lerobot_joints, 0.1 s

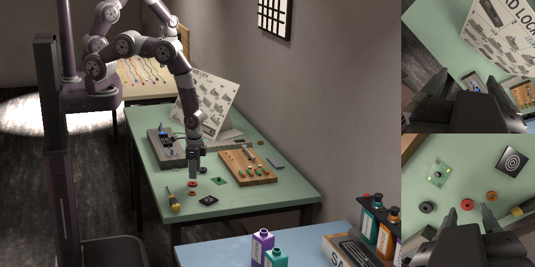R joints 35 55 27 84 2 14 -11, 385 -411 62, 1 1 -100, -44 -90 -1, 56. L joints 15 26 6 107 1 41 32, 433 287 315, -1 -1 -100, 73 -68 0, 94. Torso joints 858. Base. Camera -20 -2121 938, 23 90 -38, 97 -24 0
{"right_j1.pos": 34.6, "right_j2.pos": 54.9, "right_j3.pos": 27.0, "right_j4.pos": 83.9, "right_j5.pos": 2.0, "right_j6.pos": 14.0, "right_j7.pos": -10.6, "right_grip.pos": 59, "left_j1.pos": 15.2, "left_j2.pos": 26.1, "left_j3.pos": 5.7, "left_j4.pos": 107.4, "left_j5.pos": 0.5, "left_j6.pos": 41.3, "left_j7.pos": 31.5, "left_grip.pos": 100, "t1.pos": 858.3, "forward.pos": 0.0, "left.pos": 0.0, "turn_left.pos": 0.0}

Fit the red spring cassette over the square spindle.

{"right_j1.pos": 34.8, "right_j2.pos": 56.7, "right_j3.pos": 27.1, "right_j4.pos": 82.5, "right_j5.pos": 0.7, "right_j6.pos": 13.2, "right_j7.pos": -8.2, "right_grip.pos": 59, "left_j1.pos": 15.2, "left_j2.pos": 26.1, "left_j3.pos": 5.7, "left_j4.pos": 107.4, "left_j5.pos": 0.5, "left_j6.pos": 41.2, "left_j7.pos": 31.6, "left_grip.pos": 100, "t1.pos": 858.3, "forward.pos": 0.0, "left.pos": 0.0, "turn_left.pos": 0.0}
